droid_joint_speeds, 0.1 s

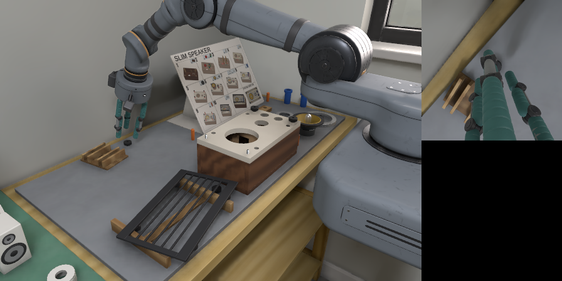R joints 9 -12 68 57 -12 40 0, 806 2 64, 34 0 -94, -10 -99 -3, 44. Torso joints 856. Base. Camera 20 584 524, 55 -70 -47, -79 -62 0

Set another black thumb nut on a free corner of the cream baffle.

[0.18, -0.19, 0.10, -0.20, 0.11, 0.12, -1.60, 0.66, 0.000, 0.000, 0.000, 0.00]
